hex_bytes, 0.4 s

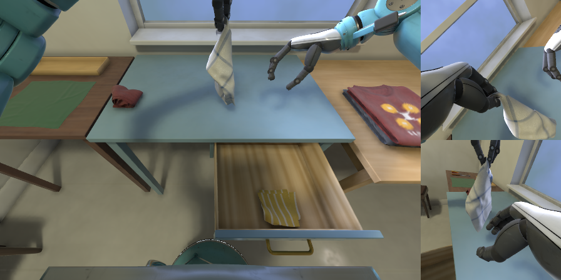R 196 235 373, -41 85 -32, -72 -9 69, 41, tips 15 19 124, 21 75 126, 4 75 125. L 27 119 423, 11 98 17, -34 20 -92, 0, tips 15 -38 125, 22 -51 126, 4 -45 123. Base. Head 0 54. Camera 1209, 0 81 58, 100 0 0

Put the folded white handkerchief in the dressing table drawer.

7718B682969E8FCB0792B80080080080080080080080080079B7897028BF6626F5FFF800800800800800800800800800800800800800800
